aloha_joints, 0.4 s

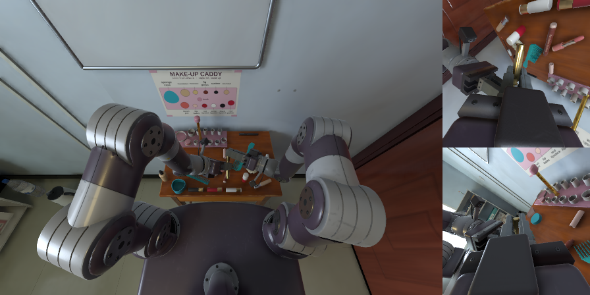R joints 13 3 79 97 -76 -85 43, 363 -36 962, 44 89 -8, 64 -38 -67, 15. L joints -18 -10 63 118 125 43 52, 319 -24 923, 31 -68 -66, 50 71 -50, 16. Torso joints 684. Base. Head 0 57. Camera 11 0 1546, 54 0 -84, 0 -100 0
[-0.309, -0.179, 1.097, 2.054, 2.173, 0.743, 0.916, 0.17, 0.224, 0.061, 1.386, 1.687, -1.334, -1.490, 0.743, 0.16, 0.684, 0.000, 0.000, 0.000, 0.001, 0.998]

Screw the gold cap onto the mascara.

[-0.308, -0.179, 1.097, 2.054, 2.173, 0.744, 0.916, 0.01, 0.229, 0.067, 1.396, 1.685, -1.339, -1.493, 0.729, 0.01, 0.684, 0.000, 0.000, 0.000, 0.003, 0.997]
